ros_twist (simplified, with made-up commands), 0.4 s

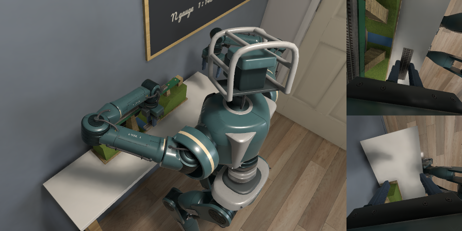R 346 -329 193, 0 -1 -100, -100 -1 0, 80. L 358 99 136, 0 0 -100, -100 -3 0, 23. Base. Camera -195 608 1034, 42 -51 -75, -74 -67 3

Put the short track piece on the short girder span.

right_twist: {linear: {x: 0.000, y: 0.000, z: 0.000}, angular: {x: 0.00, y: 0.00, z: 0.00}}
right_gripper: {position: 0.080}
left_twist: {linear: {x: 0.083, y: -0.214, z: 0.062}, angular: {x: 0.00, y: 0.01, z: -0.03}}
left_gripper: {position: 0.000}
cmd_vel: {linear: {x: 0.000, y: 0.000}, angular: {z: 0.000}}
